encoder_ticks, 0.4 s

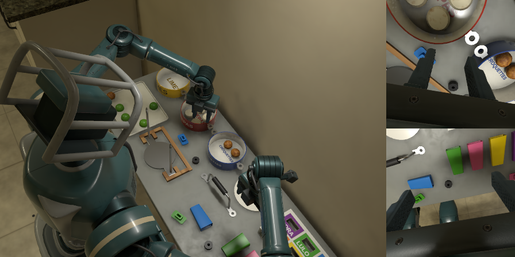R joints 99 58 -89 116 -82 96 -120, 401 -239 246, 0 0 -100, -2 -100 0, 110. L joints 93 37 -109 87 -86 73 84, 514 195 110, 1 0 -100, 57 -82 0, 43. Torso joints 398. Base. Camera -15 -524 1214, 34 50 -80, 85 -52 4
3178,2712,1033,3372,1114,3136,681,110,3111,2466,809,3036,1065,2881,3004,43,398,0,0,2048

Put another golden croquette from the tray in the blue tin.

3178,2711,1033,3372,1114,3136,682,110,3158,2706,789,3268,1018,2905,2832,43,398,0,0,2048
